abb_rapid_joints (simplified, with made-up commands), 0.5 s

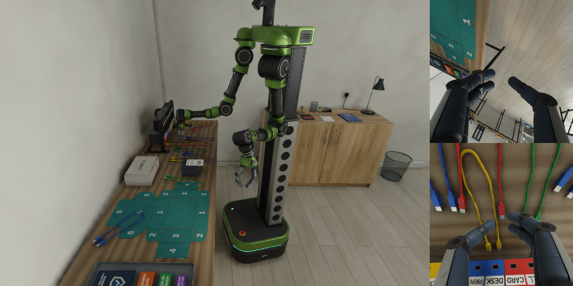R joints 16 12 74 -40 -81 -87, 517 -419 852, 8 -2 -100, 22 97 0, 21, tips 0 -20 145, 12 19 147, -12 19 147. L joints 33 -23 128 -28 -111 -35, 281 428 970, 33 34 -88, -94 6 -33, 22, tips 0 20 146, 12 -19 147, -12 -19 147. Torso joints 755. Base. Camera 637 1328 1706, -20 -86 -46, -97 23 -1
T_ROB_R: MoveAbsJ [16.1,11.5,74.4,-40.2,-81.2,-86.7], v10, fine, tool0;
T_ROB_R: g_MoveTo 21.4;
T_ROB_R: Set_thumb [0.0,-20.0,145.5];
T_ROB_R: Set_index [11.5,18.6,146.5];
T_ROB_R: Set_middle [-11.5,18.6,146.6];
T_ROB_L: MoveAbsJ [33.3,-22.8,127.9,-28.4,-110.6,-35.0], v10, fine, tool0;
T_ROB_L: g_MoveTo 22.2;
T_ROB_L: Set_thumb [0.0,20.4,145.7];
T_ROB_L: Set_index [11.5,-18.9,146.5];
T_ROB_L: Set_middle [-11.5,-18.9,146.5];
Set_torso [755.2];
Set_base [0.0,0.0,0.0];

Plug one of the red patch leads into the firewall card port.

T_ROB_R: MoveAbsJ [16.0,12.0,72.6,-40.4,-80.5,-85.9], v20, fine, tool0;
T_ROB_R: g_MoveTo 21.6;
T_ROB_R: Set_thumb [0.0,-20.0,145.2];
T_ROB_R: Set_index [11.5,18.9,146.7];
T_ROB_R: Set_middle [-11.5,18.9,146.7];
T_ROB_L: g_MoveTo 21.8;
T_ROB_L: Set_thumb [0.0,20.0,145.8];
T_ROB_L: Set_index [11.5,-18.7,146.8];
T_ROB_L: Set_middle [-11.5,-18.7,146.8];
Set_base [-0.1,0.2,0.0];
